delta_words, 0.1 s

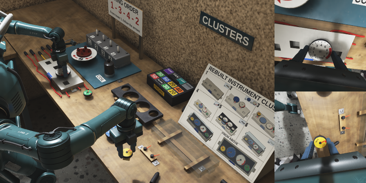R -37 931 852, 1 100 0, 83 -1 56, 42. L -387 990 1469, 1 100 0, 49 0 -87, 76. Base. Camera 1049, 0 61 79, 100 0 0

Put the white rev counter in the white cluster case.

R right 0 close 11 L down 5 tipaway 0 close 11 B500500500
